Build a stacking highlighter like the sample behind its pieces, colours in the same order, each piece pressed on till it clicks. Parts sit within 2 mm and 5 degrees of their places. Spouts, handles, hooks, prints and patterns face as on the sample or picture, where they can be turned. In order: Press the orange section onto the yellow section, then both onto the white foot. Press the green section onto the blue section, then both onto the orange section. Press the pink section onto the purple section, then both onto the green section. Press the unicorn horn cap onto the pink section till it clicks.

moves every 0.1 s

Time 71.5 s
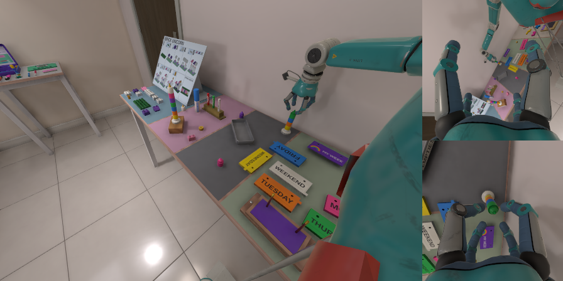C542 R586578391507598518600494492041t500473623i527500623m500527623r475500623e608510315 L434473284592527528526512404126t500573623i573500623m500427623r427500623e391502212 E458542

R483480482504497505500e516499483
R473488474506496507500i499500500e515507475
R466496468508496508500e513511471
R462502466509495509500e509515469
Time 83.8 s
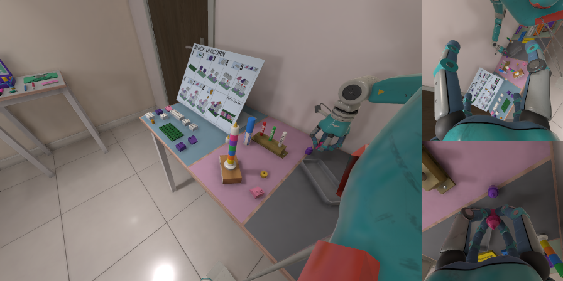C542 R599596351500600500583500445016t500487622i515500622m500516622r486500622e623511291 L434473284592527528526512404126t500573623i573500623m500427623r427500623e391502212 E458542

R500501507
R498503514
R497506517
R497508515
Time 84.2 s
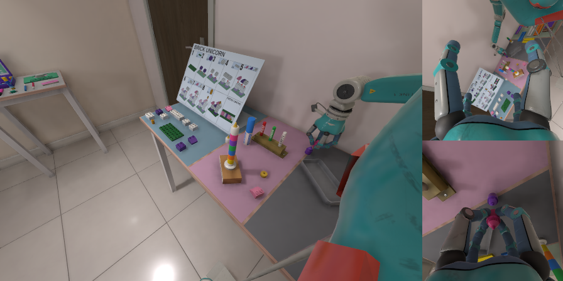C542 R598598356500600500583500445016t500487622i515500622m500516622r486500622e620513295 L434473284592527528526512404126t500573623i573500623m500427623r427500623e391502212 E458542

R498510509
R500510504
R501508501
R500505500
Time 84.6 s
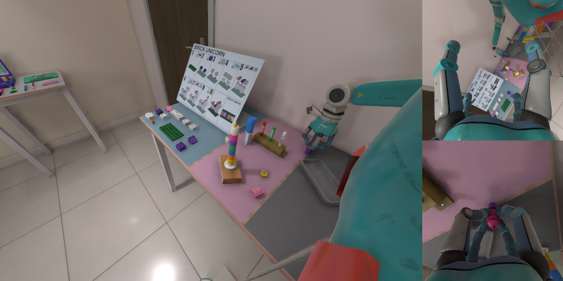C542 R598603359500600500583500445016t500487622i515500622m500516622r486500622e616515298 L434473284592527528526512404126t500573623i573500623m500427623r427500623e391502212 E458542

R500504500
R500504500
R501504499
R501505498
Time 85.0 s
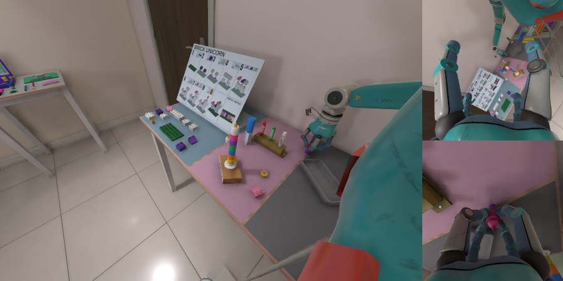C542 R598605359500600500583500445016t500487622i515500622m500516622r486500622e615516298 L434473284592527528526512404126t500573623i573500623m500427623r427500623e391502212 E458542

R501507497
R501509497
R501511496
R501512495i470500478m500470479r531500477
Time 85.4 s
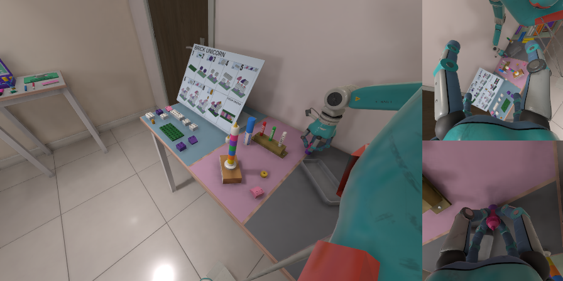C542 R598605359500600501583500445016t500487622i515500622m500516622r486500622e615517299 L434473284592527528526512404126t500573623i573500623m500427623r427500623e392502212 E458542

R501512495
hold
hold
R501505498
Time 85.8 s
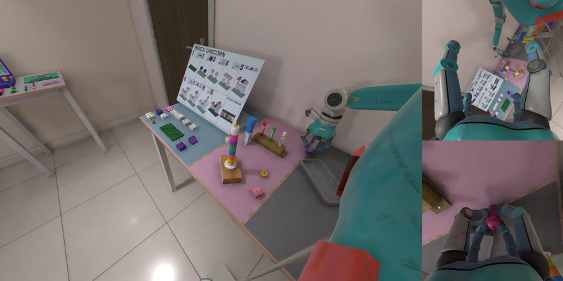C541 R598605359500600501583500445016t500487622i515500622m500516622r486500622e615517298 L434473284592527528526512404126t500573623i573500623m500427623r427500623e392502212 E458542

R501499500
R501493500499502500500
R500487499500504499500e504497497
R500482498500507498500e506496495
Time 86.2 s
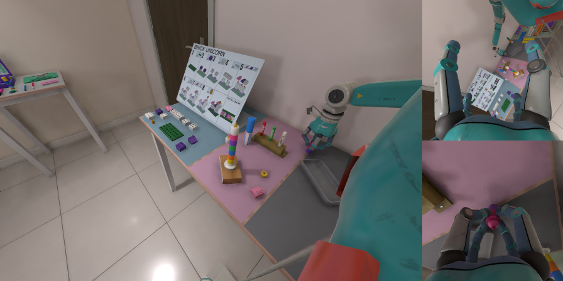C542 R598602359501600500582499442016t500487622i515500622m500516622r486500622e616515297 L434473284592527528526512404126t500573623i573500623m500427623r427500623e391502212 E458542

R500482496501510497500
R501481495501514496500
R502481493501516495500
R502482492502517495500
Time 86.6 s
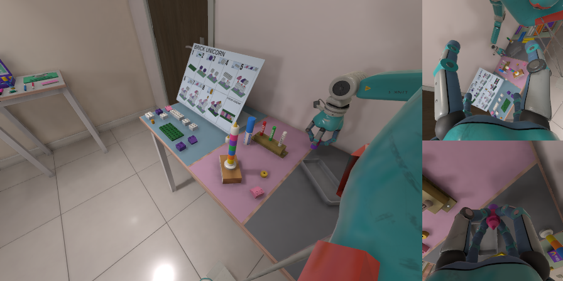C542 R598594357507600501569496427016t500487622i515500622m500516622r486500622e620513295 L434473284592527528526512404126t500573623i573500623m500427623r427500623e391502212 E458542

R502484490502518495500
R503485490502518495500
R503487491503517495500
R504488490503517496500e502502489
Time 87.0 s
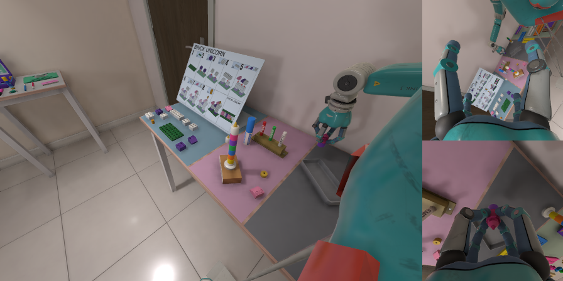C542 R599588353515599502547495412016t500487622i515500622m500516622r486500622e622511291 L434473284592527528526512404126t500573623i573500623m500427623r427500623e391502212 E458542

R504488490503518496500e501504488
R505489489503518496500
R505490490504517497500
R506490491504517497500
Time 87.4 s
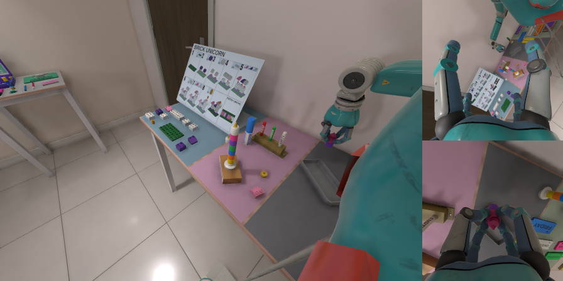C542 R602584349521598502521498402016t500487622i515500622m500516622r486500622e623513286 L434473284592527528526512404126t500573623i573500623m500427623r427500623e391502212 E458542

R506491490504518497500
R507491490504518498500
R507492490504518498500
R508491491504517499500
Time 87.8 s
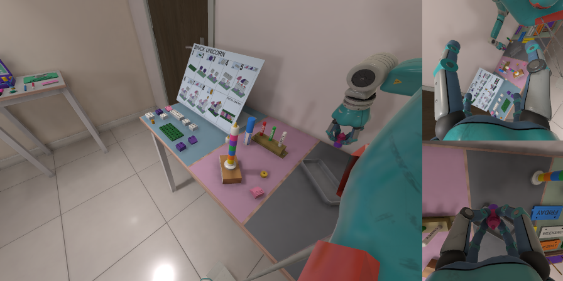C542 R605580345525597502494504400016t500487622i515500622m500516622r486500622e624514281 L434473284592527528526512404126t500573623i573500623m500427623r427500623e391502212 E458542

R508492491504517499500
R508492491505518499500
R509492492505518500500
R510493492504517501500
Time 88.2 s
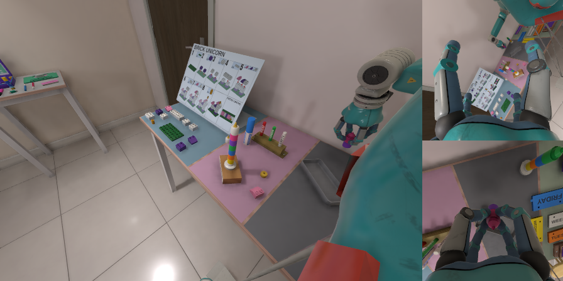C542 R608577341526596502468511406016t500487622i515500622m500516622r486500622e624515275 L434473284592527528526512404126t500573623i573500623m500427623r427500623e391502212 E458542

R510494492504517501500e496507485
R510494492505518501500
R510493492504518502500
R511493493504517502500
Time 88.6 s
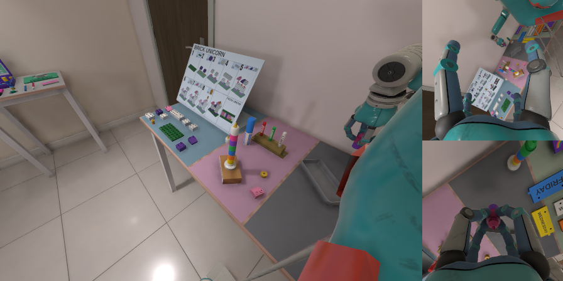C542 R613575338525597502444516419016t500487622i515500622m500516622r486500622e623518269 L434473284592527528526512404126t500573623i573500623m500427623r427500623e391502212 E458542

R512494494504517502500e503498490
R513495494503518503500e506493492
R513494494503518504500e503495492
R513494494503518504500
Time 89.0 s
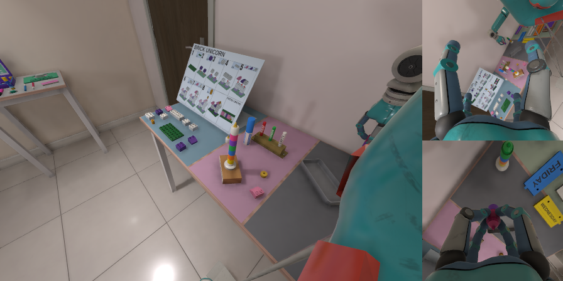C542 R618572335521598501423517438016t500487622i515500622m500516622r486500622e624516265 L434473284592527528526512404126t500573623i573500623m500427623r427500623e391502212 E458542

R513495495503517504500
R515495495502517504500
R515495496502518504500
R516496496502518504500
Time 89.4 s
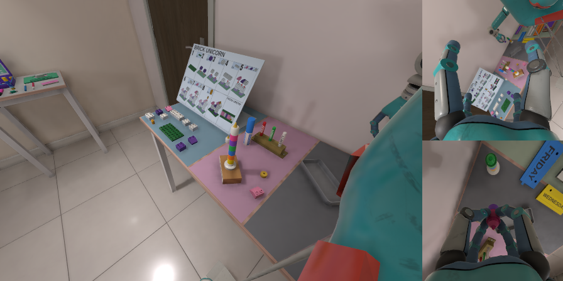C542 R624571333515599500409513462016t500487622i515500622m500516622r486500622e623517261 L434473284592527528526512404126t500573623i573500623m500427623r427500623e391502212 E458542

R517496496501517505500
R518496497501517505500
R518496498501517505500
R519497499500516504500
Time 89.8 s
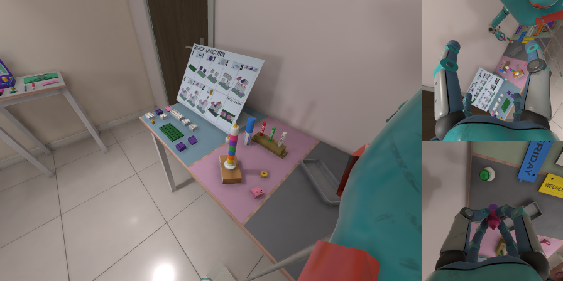C542 R631570332507600498401507487016t500487622i515500622m500516622r486500622e622518261 L434473284592527528526512404126t500573623i573500623m500427623r427500623e391502212 E458542

R518497499500514504500
R517498500500512503500
R516499500500509502500
R514500501
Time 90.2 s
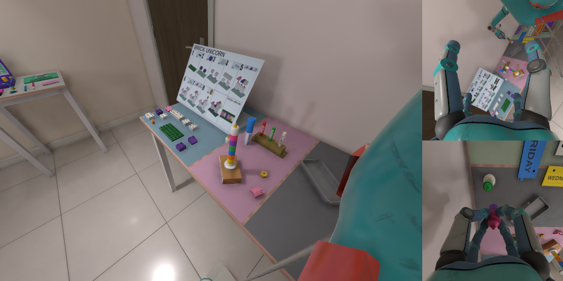C542 R638569332502600497400502505016t500487622i515500622m500516622r486500622e622518263 L434473284592527528526512404126t500573623i573500623m500427623r427500623e391502212 E458542

R512501501500501500500
R508500501
hold
R501499500
